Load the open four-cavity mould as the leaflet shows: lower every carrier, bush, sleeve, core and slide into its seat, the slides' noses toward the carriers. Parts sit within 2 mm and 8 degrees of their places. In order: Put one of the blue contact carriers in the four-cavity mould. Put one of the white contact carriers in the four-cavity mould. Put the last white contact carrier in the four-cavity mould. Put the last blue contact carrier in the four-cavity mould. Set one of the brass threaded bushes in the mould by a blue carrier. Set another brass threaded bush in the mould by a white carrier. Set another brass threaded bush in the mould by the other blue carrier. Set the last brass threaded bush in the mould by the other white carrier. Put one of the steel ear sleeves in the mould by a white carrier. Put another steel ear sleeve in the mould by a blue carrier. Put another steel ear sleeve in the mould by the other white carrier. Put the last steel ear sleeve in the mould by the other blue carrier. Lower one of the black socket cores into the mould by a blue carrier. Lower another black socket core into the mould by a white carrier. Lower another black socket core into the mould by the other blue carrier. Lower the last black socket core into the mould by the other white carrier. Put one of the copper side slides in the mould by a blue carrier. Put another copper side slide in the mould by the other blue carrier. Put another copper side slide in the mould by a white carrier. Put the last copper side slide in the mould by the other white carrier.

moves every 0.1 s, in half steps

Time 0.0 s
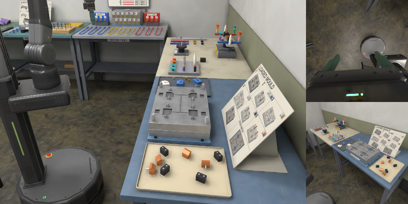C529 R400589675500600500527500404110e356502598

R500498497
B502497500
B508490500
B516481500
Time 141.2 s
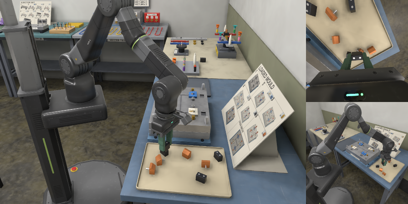C529 R508652433500600500440500420033e465530491

R505440596500476500500
R506458603500476500500
R506476609503476500500
R504490613503474500500
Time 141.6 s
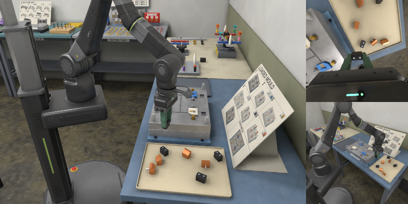C529 R509641455500600499455499411033e460520506

R504494613500472500500
R504496613500472500500
R504498610500474500500
R504502602501476499500
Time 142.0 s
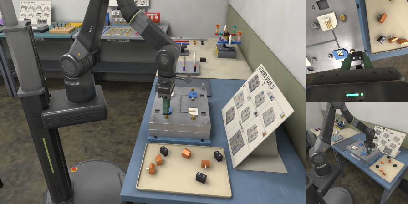C529 R511640479500600499474499403033e458515519

R503504589503480500500
R501506558501488501500
R500506528500494500500
R498506510
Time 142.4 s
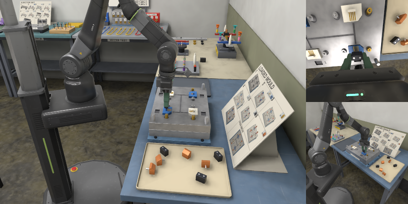C529 R512642495499600500486500401033e458514525

R499504504
hold
hold
R497498500
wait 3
R499500501
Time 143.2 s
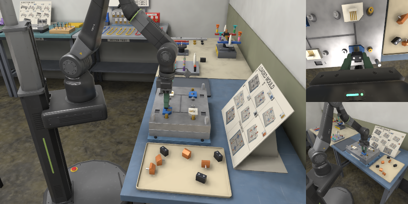C529 R512643495500600500487500401033e459514525

hold
R497502500
R497506500
R499510501
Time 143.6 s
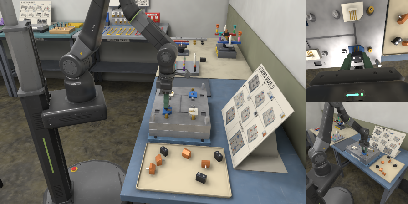C529 R512644495500600500487500401033e460515525

R499510501
R497510500
R497508500
R497504503
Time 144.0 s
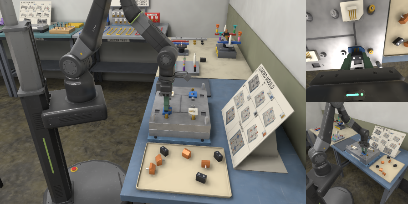C529 R512646495500600500487500401033e461516524

R497500503
hold
hold
R499500501500500500514
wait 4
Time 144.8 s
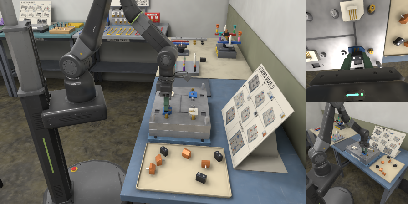C529 R512646495500600500487500401033e461516524

hold
hold
hold
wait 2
R497488500
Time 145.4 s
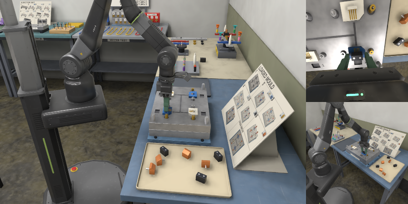C529 R512647495499600500487500401047e462516524

R497476500
R497468497500498500500
R497466491500496500500
R496476473500488500500
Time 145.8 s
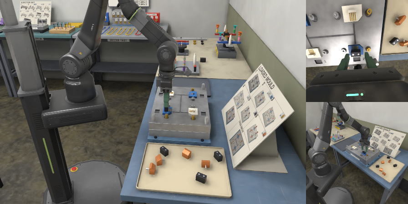C529 R512640494500600500489500401047e458514525

R493490453500478500500
R492498438500470500500
R491498428500466500500
R491500425500466500500
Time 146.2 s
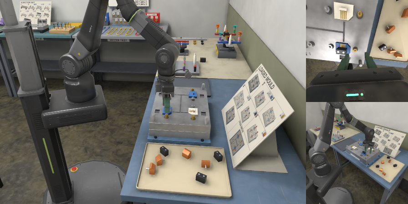C529 R510640479499600500512500401047e458515518

R491502425500466500500
R490514424499464499500
R490528424499464499500
R491546425500464500500
